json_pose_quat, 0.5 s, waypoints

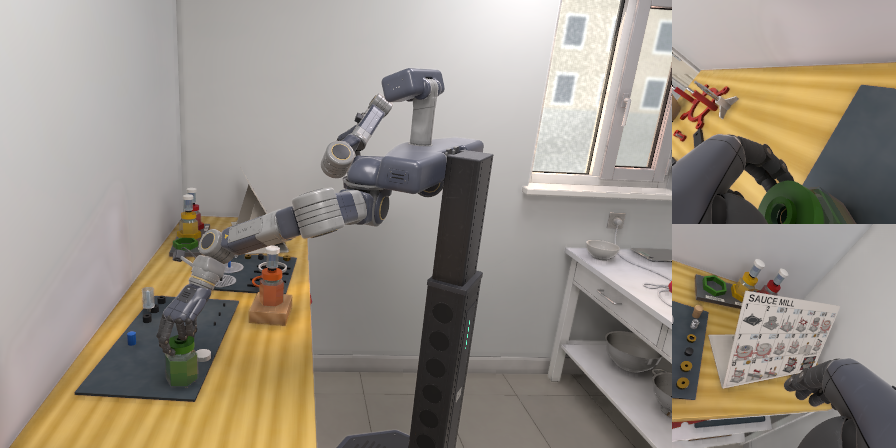R 415 -265 402, 0 0 -100, 100 0 0, 96, tips 15 -12 123, 21 106 124, 4 106 125, -13 107 122, -28 104 102. L 321 628 106, 0 1 -100, 3 -100 -1, 52, tips 16 -12 124, 23 -78 125, 5 -80 125, -10 -43 56, -22 -41 51. Base. Camera -497 1353 739, 48 -83 -30, -85 -52 6
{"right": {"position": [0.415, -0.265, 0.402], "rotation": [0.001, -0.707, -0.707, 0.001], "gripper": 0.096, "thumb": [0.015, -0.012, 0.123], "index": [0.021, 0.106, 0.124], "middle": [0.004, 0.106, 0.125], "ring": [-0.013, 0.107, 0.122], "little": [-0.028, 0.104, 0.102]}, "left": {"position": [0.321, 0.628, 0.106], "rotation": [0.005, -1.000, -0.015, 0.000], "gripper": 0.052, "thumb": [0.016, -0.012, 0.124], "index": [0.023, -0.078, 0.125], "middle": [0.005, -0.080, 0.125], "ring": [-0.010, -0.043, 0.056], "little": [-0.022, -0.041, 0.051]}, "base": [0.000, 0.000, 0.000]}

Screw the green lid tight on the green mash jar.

{"right": {"position": [0.416, -0.264, 0.402], "rotation": [0.000, -0.707, -0.707, 0.001]}, "left": {"position": [0.319, 0.627, 0.100], "rotation": [0.002, -0.934, 0.357, 0.003], "gripper": 0.037, "thumb": [0.016, -0.042, 0.118], "index": [0.022, -0.063, 0.122], "middle": [0.006, -0.066, 0.122], "little": [-0.022, -0.042, 0.051]}}
